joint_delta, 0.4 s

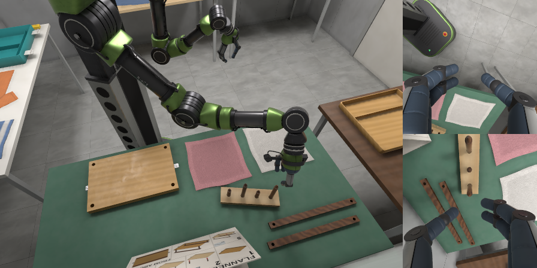R joints 1 37 68 142 91 67, 700 -296 1030, 0 0 -100, -29 96 0, 35, tips 0 -27 146, 12 26 147, -12 26 147. L joints 6 -13 143 -24 -96 -151, 373 294 1068, 0 0 -100, 72 70 0, 36, tips 0 27 145, 12 -26 147, -12 -25 146. Torso joints 732. Base. Camera 555 -714 1773, -20 56 -80, 96 29 -4

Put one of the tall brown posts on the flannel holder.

R501495421498433551501t500500500i500500500m500500500 L500500500500500500501t500500500i500500499m500500500
